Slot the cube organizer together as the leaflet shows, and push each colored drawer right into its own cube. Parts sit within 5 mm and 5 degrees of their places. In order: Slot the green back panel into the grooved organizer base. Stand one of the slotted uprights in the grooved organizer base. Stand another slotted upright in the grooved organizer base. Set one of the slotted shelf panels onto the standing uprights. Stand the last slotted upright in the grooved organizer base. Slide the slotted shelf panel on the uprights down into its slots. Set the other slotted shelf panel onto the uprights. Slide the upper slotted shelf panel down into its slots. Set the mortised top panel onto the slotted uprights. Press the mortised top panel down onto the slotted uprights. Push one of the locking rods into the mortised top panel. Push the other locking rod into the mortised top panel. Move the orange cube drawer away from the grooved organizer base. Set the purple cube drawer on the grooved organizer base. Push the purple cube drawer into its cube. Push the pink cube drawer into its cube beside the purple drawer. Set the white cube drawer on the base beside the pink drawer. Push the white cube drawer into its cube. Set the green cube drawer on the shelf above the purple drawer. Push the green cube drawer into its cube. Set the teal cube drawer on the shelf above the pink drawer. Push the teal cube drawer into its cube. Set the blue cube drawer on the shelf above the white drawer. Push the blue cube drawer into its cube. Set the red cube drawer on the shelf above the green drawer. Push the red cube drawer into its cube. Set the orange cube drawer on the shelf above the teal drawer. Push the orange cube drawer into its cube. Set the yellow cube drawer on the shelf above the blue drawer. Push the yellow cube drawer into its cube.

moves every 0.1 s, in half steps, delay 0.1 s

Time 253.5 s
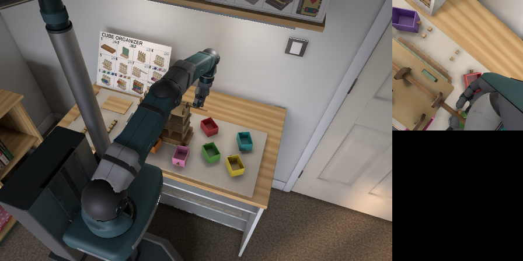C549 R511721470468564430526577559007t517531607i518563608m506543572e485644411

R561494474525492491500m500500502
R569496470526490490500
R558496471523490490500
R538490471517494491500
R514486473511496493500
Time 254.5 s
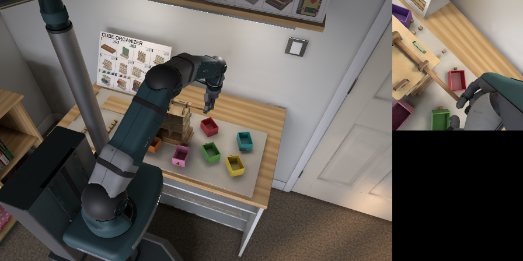C549 R520719462480580444527560576007t517531607i518563608m506543574e485623399

R458500515
R459500514
R462500513
R469500511
R474500508
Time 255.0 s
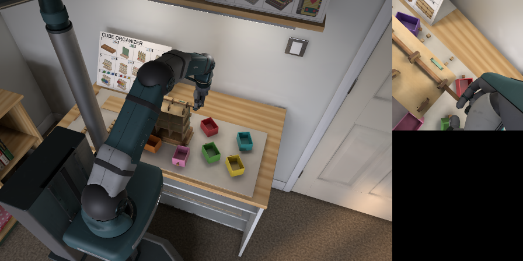C549 R509719466480580444527560576007t517531607i518563608m506543574e479621401

R475500506501500498500
R481498505
hold
hold
hold
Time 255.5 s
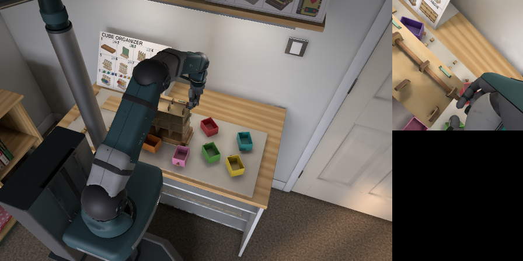C549 R505719467481581444527559576007t517531607i518563608m506543574e477620401

hold
R520488488500502500500t500498500i499502500
R537474475499502502500
R533452465
R517438465
R504454478500500500500
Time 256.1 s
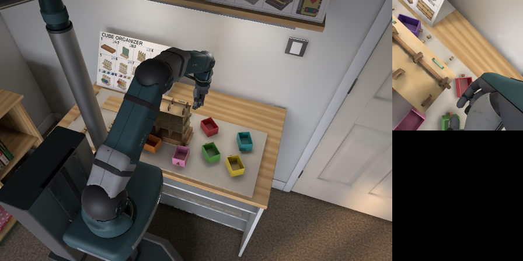C549 R511712462480580444527560576009t517530607i517565608m506543574e479615395

hold
R500500500
hold
hold
B500500505
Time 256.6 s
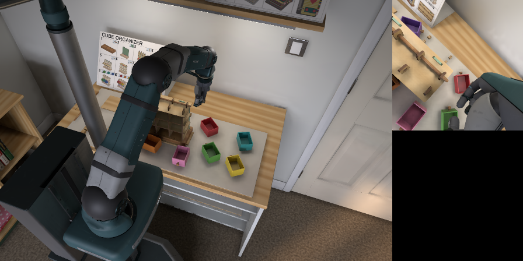C549 R511708460480580444527560575010t517529607i517565608m506543574e478613394

B500500516
B499500529
R497500500 B498500540
B498500550
R497500500 B498500560
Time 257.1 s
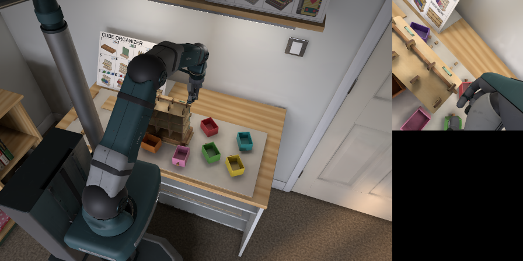C549 R499708467485580442520560578010t517529607i517565608m506543574e472613399

B498500567
B497500574
B497500577
R498500499 B497500580
B497500581
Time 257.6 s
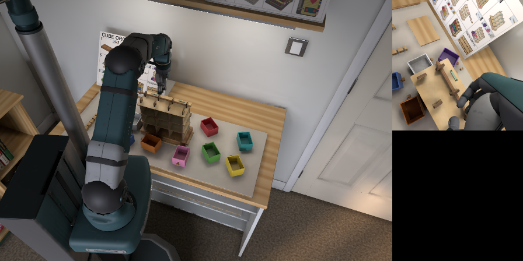C549 R464708480500580440500560580010t517529607i517565608m506543574e454613408

B497500580
B497500577
R500498500 B498500572
B498500565
B498500556
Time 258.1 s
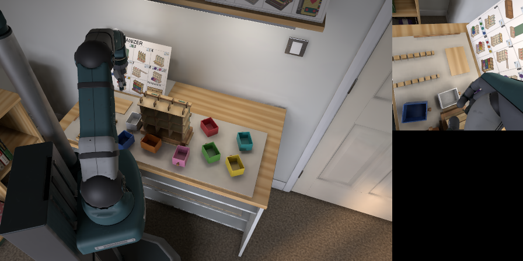C549 R423708483517580443477560577010t517529607i517565608m506543574e434613411

R503500500 B498500547
B498500536
R503500500 B499500525
R503500500 B500500513
R504500501
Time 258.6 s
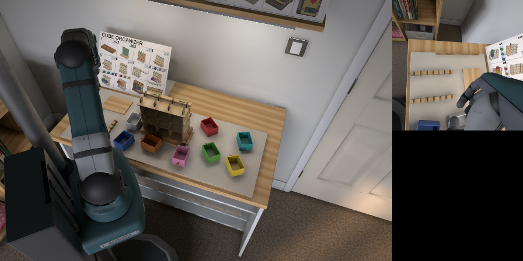C549 R403708480525580446467560573010t517529607i517565608m506543574e426613411

hold
hold
hold
R478530516515486504500
R454562533528472506500
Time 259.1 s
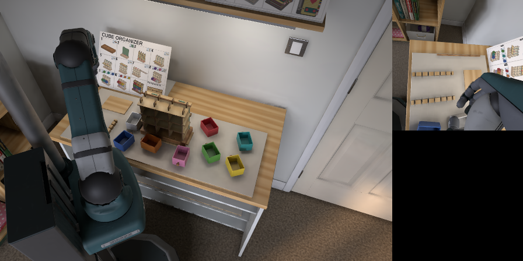C549 R403708481525581447466559573010t517529607i517565608m506543574e425614411

R442576539534468509500
R441576540537468508500
R444576540537468508500
R442576539538468507500
R442578539538470507500
